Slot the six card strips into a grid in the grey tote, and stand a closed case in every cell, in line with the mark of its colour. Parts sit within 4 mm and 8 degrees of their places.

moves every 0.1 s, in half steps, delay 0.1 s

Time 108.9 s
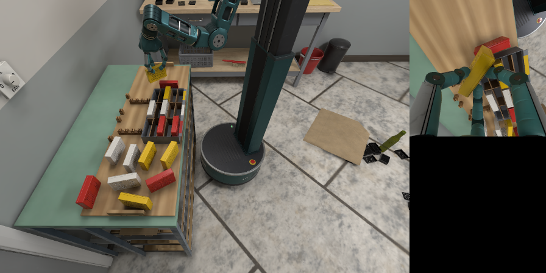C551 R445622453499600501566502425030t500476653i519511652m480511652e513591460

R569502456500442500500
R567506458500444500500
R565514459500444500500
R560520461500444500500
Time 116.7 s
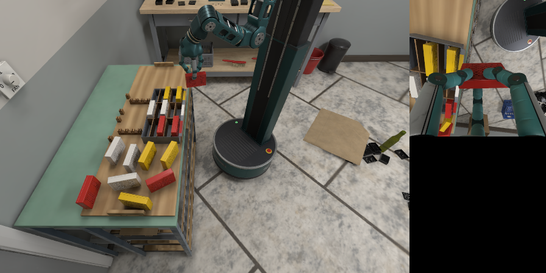C551 R491623442500600500596500472027t500481652i518510652m478513653e554593469

Ri496501499m509494496 B449497570
Ri496501499m509494496 B454497563
Ri496501499m509494496 B461498555
Ri496501499m509494496 B469498543
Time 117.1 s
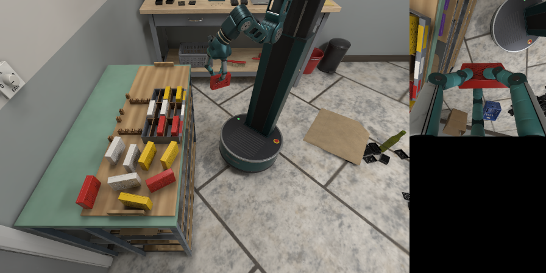C551 R518622438500600500600500492027t500481652i518510652m478513653e575593478

Ri496501499m509494496 B478499531
R494502497i495501499m509494496 B488499517
R494502499i495501499m509494496 B497499507
Ri495501499m509494496 B506499508
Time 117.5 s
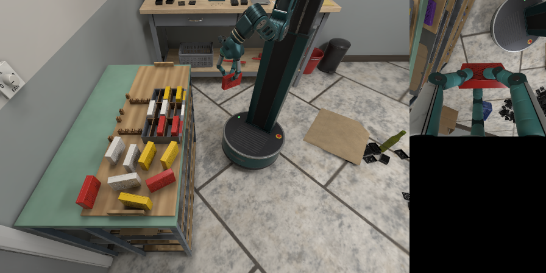C551 R529622438500600500600500499027t500481652i518510652m478513653e584593483

Ri496501498m509494496 B513500517
R499500496i496501498m509494496 B520500529
Ri496501498m509494496 B526500539
Ri496501499m509494496 B532501548
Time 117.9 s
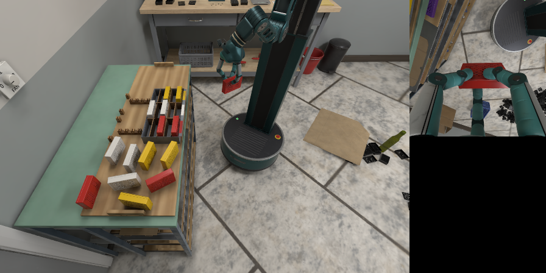C551 R528622430500600500600500504027t500481652i517510652m478513653e583593479

Ri496501499m509494496 B538502558
R501502496i496501499m509494496 B544502564
Ri496501499m509494496 B549503569
Ri496501499m509494496 B552504575
